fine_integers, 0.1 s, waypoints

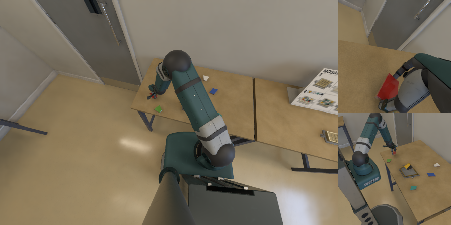R 513 361 42, -2 6 -100, 84 53 2, 36, tips 15 10 125, 15 80 126, 6 44 66. Base. Head 5 66. Camera -1 179 849, 41 4 -91, 9 -100 0
51307,36123,4244,-14928,-27139,-651,3633,1529,1049,12460,1545,7970,12556,632,4396,6627,0,0,0,900,11486

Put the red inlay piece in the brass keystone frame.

51089,29266,5566,-16345,-26345,-716,2137,1624,2165,12429,1632,6844,12445,632,4396,6327,-89,0,0,912,11430
